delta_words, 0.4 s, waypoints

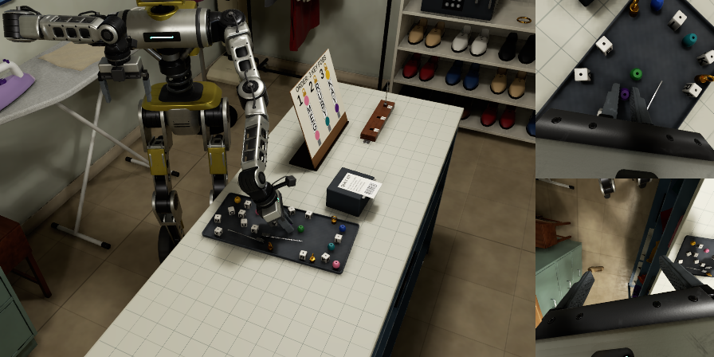R -438 781 1320, 0 100 0, 100 0 -2, 110. L 22 1092 1086, 47 88 3, 7 0 -100, 19. Base. Camera 1113, -2 64 77, 100 4 0

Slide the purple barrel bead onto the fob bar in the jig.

R right 0 L right 1 up 19 ccw 1 close 6 B500500500
